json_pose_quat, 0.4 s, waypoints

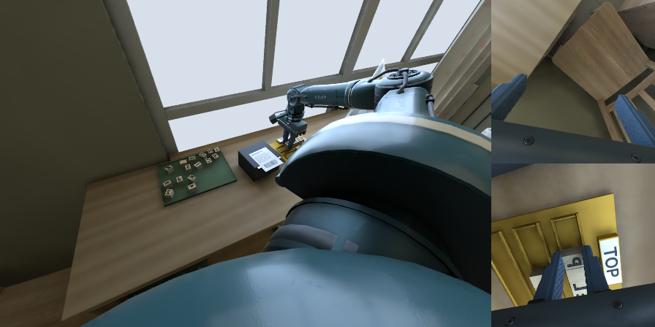R 338 -636 813, 1 1 -100, 95 -32 1, 23. L 549 172 1050, 0 0 -100, 0 100 0, 110. Base. Head -50 45. Camera 82 -62 1297, 46 -54 -71, -76 -65 0
{"right": {"position": [0.338, -0.636, 0.813], "rotation": [0.000, 0.812, 0.584, 0.005], "gripper": 0.023}, "left": {"position": [0.549, 0.172, 1.050], "rotation": [0.000, 0.000, 1.000, -0.001], "gripper": 0.110}, "base": [0.000, 0.000, 0.000], "head": [-0.866, 0.785]}

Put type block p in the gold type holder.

{"right": {"position": [0.337, -0.637, 0.813], "rotation": [0.000, 0.815, 0.580, 0.004], "gripper": 0.038}}
